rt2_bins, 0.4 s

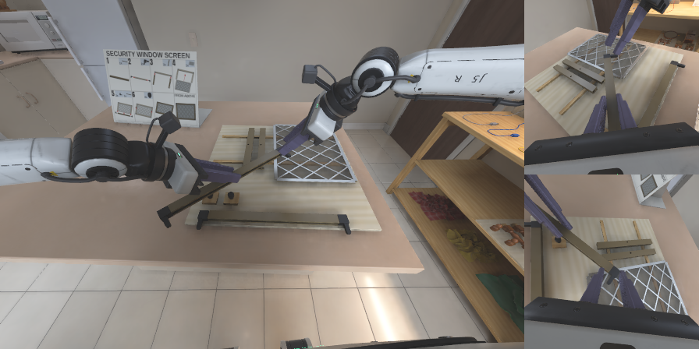R 560 -113 1019, 40 42 -82, 87 -45 20, 36. L 484 44 988, 43 -64 -64, -83 -56 1, 23. Base. Head -5 45. Camera 151 -7 1315, 70 -6 -71, -9 -100 0

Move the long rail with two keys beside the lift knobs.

0 142 142 122 82 126 214 184 132 119 126 126 133 118 255 128 128 128 128 128
